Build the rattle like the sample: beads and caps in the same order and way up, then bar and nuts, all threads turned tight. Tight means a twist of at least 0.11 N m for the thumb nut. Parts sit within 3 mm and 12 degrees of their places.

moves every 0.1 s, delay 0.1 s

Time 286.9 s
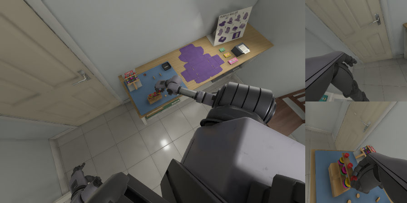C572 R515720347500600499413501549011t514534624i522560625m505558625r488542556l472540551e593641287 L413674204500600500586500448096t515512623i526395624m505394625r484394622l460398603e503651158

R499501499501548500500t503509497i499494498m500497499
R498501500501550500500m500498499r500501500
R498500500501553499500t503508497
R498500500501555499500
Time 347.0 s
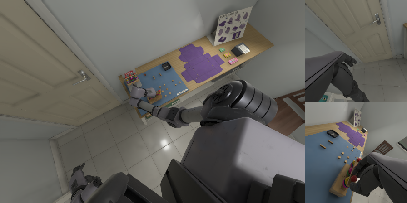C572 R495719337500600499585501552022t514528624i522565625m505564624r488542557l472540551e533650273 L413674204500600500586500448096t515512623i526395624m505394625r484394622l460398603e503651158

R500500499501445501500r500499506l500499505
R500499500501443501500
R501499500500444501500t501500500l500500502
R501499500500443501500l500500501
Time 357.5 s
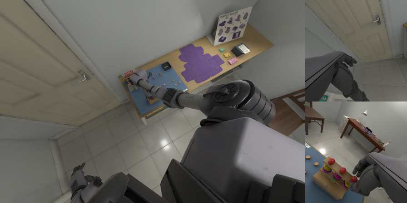C572 R496720337499600499562500421024t515527624i522566625m505566625r489540566l473538560e525641300 L413674204500600500586500448096t515512623i526395624m505394625r484394622l460398603e503651158

hold
hold
hold
Rt500502500i500499500m500498500
Rt500505500i500496500m500495500
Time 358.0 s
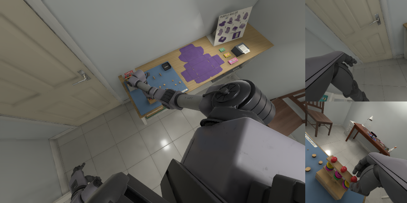C572 R496720337500600499565499424024t515527624i522566625m505566625r489540566l473538560e524641299 L413674204500600500586500448096t515512623i526395624m505394625r484394622l460398603e503651158

Rm500495500
R500500500500502500500t500504500i500496500m500495500
R500500500500508500500t500504500i500496500
R500500500500516500500t500503499i500499500m500498499
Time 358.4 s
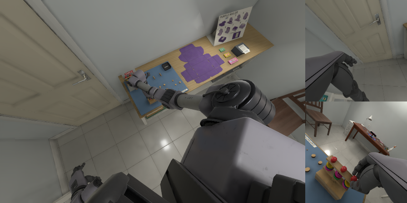C572 R496720337500600500563499423014t515532624i522562625m505560626r489540566l473538560e524641299 L413674204500600500586500448096t515512623i526395624m505394625r484394622l460398603e503651158

R501500500501527500500t501514495i500495498m500494497r500500498l500500498
R501501500500536500500t503523490i499490496m500489494r500500497
R501501500500545501500t503522491l500500497
R501500500500553501500t503522491i499489496m500489495r500500497
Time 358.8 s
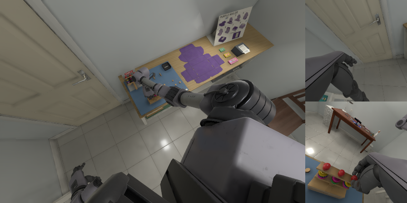C572 R495720337501600501514500401009t515535623i522561625m505559624r489540563l473538558e535643304 L413674204500600500586500448096t515512623i526395624m505394625r484394622l460398603e503651158

R501500499500554501500t503523491i499488496m500488495r500500497l500500498
R501500499500556501500l500500498
R500500499500556501500t504521492m500489495r500500497l500500498
R500500499499556501500t504520492i499490496m500490495l500500498
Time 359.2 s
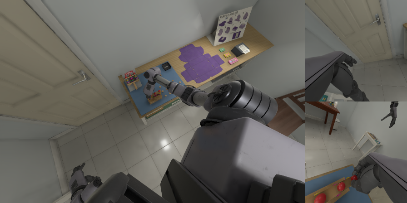C572 R496720337501600501447501415009t514535623i522560625m505559625r489540561l473538555e554645304 L413674204500600500586500448096t515512623i526395624m505394625r484394622l460398603e502651158

R500500499500556501500t504518493i499491497m500491496r500501497l500501498
R500500499501556501500t503517494l500501498
R499500498501556501500t503516494i499492497m500492496r500501498l500501498
R499500499501555501500m500492497r500501498l500501498
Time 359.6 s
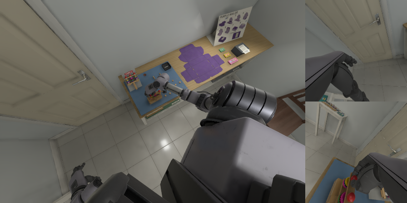C572 R496720336501600500402501481010t515535623i522560625m505559624r488541557l473539553e574646295 L413674204500600500586500448096t515512623i526395624m505394625r484394622l460398603e502651158

R499500499501555501500t502515495m500493497r500501499
R499500500501553501500r500501499l500501499
R499500500501553500500t502516495m500492497
R499500500502552499500r500501500
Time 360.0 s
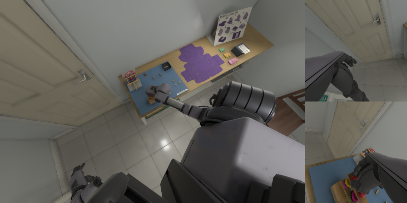C572 R496720336500600498418501558010t515535624i522560624m505559625r488542556l472540551e576649275 L413674204500600500586500448096t515512623i526395624m505394625r484394622l460398603e503651158

R498500499502553499500
R498500499501555499500
R499500500501555499500
R499500501501557499500t503515495i499493498m500493497
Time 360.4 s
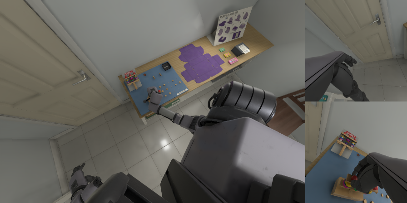C572 R495720336500600498483502599010t515535624i522560624m505559625r488543556l472540551e563652263 L413674204500600500586500448096t515512623i526395624m505394625r484394622l460398603e503651158

R499500501501556499500
R500500501501556499500
R500500501500556498500t503514495m500494497
R500500500500555498500
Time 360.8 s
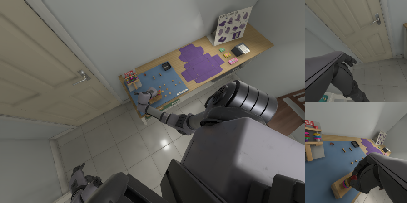C572 R495720337499600500569501572010t515535624i522560625m505558625r488543556l472540551e539651268 L413674204500600500586500448096t515512623i526395624m505394625r484394622l460398603e503651158

R500500500500555499500
R501500500499555499500t502514495
R501500501499549499500
R501500500499542499500t502516494
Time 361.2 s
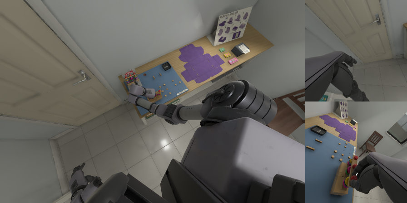C572 R495720337499600501600501503010t516534624i522560625m505558624r488543556l472540551e525646283 L413674204500600500586500448096t515512623i526395624m505394625r484394622l460398603e503651158

R501500499499532499500i499492497m500493497
R501500500499522499500
R501500500499513499500t502516494
Rt502517494i499491497
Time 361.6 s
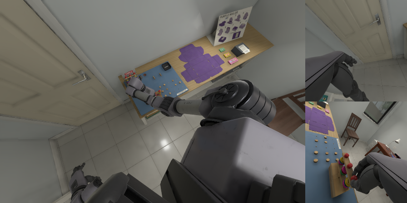C572 R495720337500600500595500469010t515535624i522560625m505558624r488543556l472540551e522644289 L413674204500600500586500448096t515512623i526395624m505394625r484394622l460398603e503651158

Rt502518494
Rm500492497
Rt502515495i499492498m500493498
Rt501506498i500497499m500497499
R500500499500499500500t500499500i500500499m500500499
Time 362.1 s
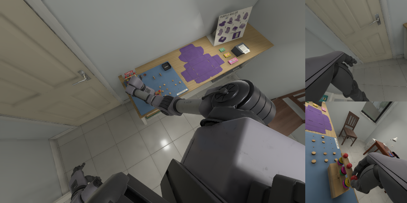C572 R495720337501600500594499467010t515535624i522561625m505559625r488543556l472540551e522643290 L413674204500600500586500448096t515512623i526395624m505394625r484394622l460398603e503651158

R500500499500495500500i500501500
R500500500500489500500i500501500m500501500
R500500500500479500500t500499500i500501500m500501500
R500500500500468501500t500498500i500502500m500503500
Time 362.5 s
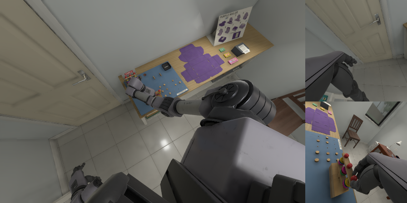C572 R495720337500600500599500484014t515533624i522563625m505560625r488543556l472540551e523645287 L413674204500600500586500448096t515512623i526395624m505394625r484394622l460398603e503651158

R500501499500458501500t500496500i500504500m500504500
R499501500500449500500i500503500
R499500499501446500500i500501500
R500499499501445500500m500502500r500498504l500499503
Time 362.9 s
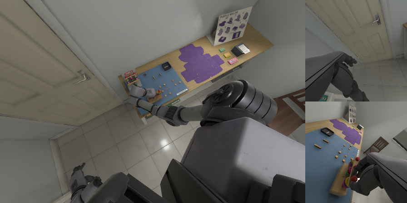C572 R495720337500600499590500543021t515529624i522566625m505564625r488543556l472540551e530648277 L413674204500600500586500448096t515512623i526395624m505394625r484394622l460398603e503651158

R501500499501444500500t500499500r500497506l501498505
R500500500501444501500i500501500m500502500r500497507l501498506
R500499499500444501500r500499505
R500499499500445501500t500499500r500500504l500500503
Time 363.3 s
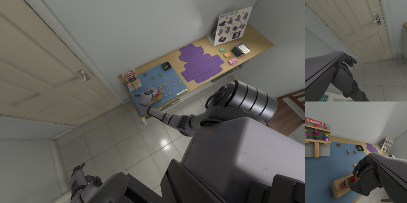C572 R495720336501600499530500596022t515528624i522566625m505566625r489540563l473538556e547652264 L413674204500600500586500448096t515512623i526395624m505394625r484394622l460398603e503651158

R500499500500444501500l500500502
R500499500500445502500l500500502
R500499500500444502500
R501499500500446501500
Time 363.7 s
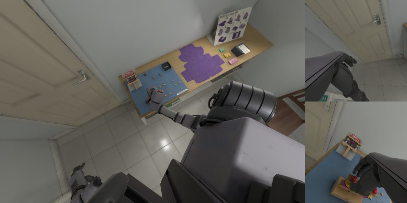C572 R495720336501600500450501587023t515528624i522566625m505566625r489540565l473538559e565652263 L413674204500600500586500448096t515512623i526395624m505394625r484394622l460398603e502651158

R501499501500446501500
R500500501499447501500
R500500501498445501500
R499499500498445501500
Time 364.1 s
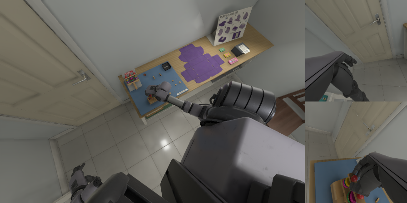C572 R496720336502600501403501525023t515528624i522566625m505566625r489540566l473538559e577649278 L413674204500600500586500448096t515512623i526395624m505394625r484394622l460398603e502651158

R499498500498444501500
R500498501498444501500
R499499501498444500500
R499499501498444500500
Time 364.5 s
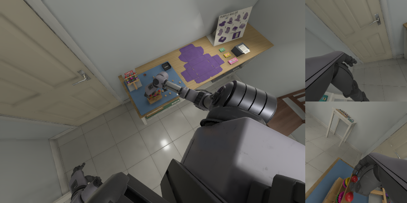C572 R496720336500600501416501446024t515528624i522566625m505566625r489540566l473538559e572645298 L413674204500600500586500448096t515512623i526395624m505394625r484394622l460398603e503651158

R499499500498444500500
R500499501499444500500
R499499500499444499500
R498499500499444498500
